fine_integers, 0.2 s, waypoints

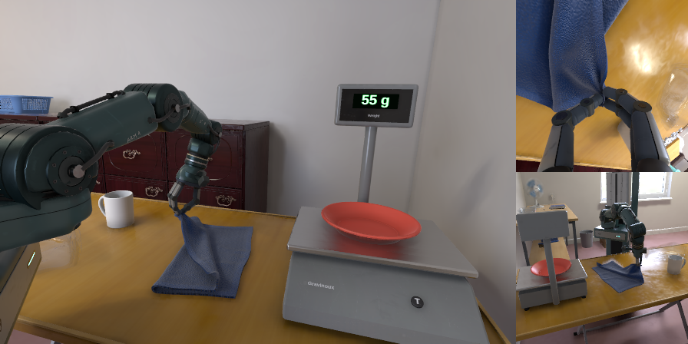R 427 362 82, -35 -4 -94, -92 -15 35, 0, tips 0 -6 120, 10 8 122, -10 8 121. Camera 270 -364 360, 46 86 -23, 88 -47 2
42672,36237,8240,21760,-18511,-3545,5,0,-640,11966,967,785,12169,-967,825,12136

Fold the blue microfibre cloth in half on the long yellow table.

46182,34878,10343,20959,-20237,-3747,0,0,-120,11717,967,347,11979,-967,325,12036
